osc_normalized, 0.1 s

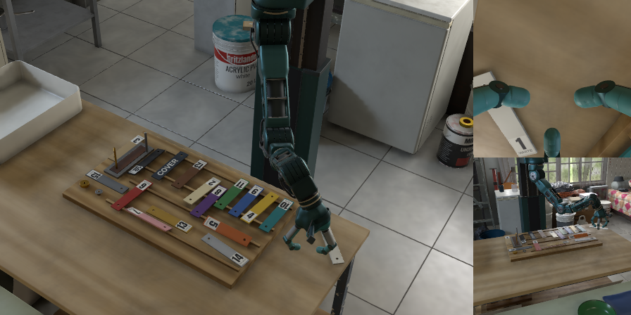R 490 342 29, -1 -1 -100, -17 -98 1, 50, tips 0 -34 138, 29 17 138, -29 17 138. Base. Camera 1652 707 1326, -69 -35 -64, -48 88 3

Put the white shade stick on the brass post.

[-0.014, 0.010, 0.063, 0.000, 0.000, 0.000, 0.32, 0.000, 0.000, 0.000, 0.000, 0.000, 0.000, 0.000, 0.000, 0.000, 0.000, 0.000, 0.000]
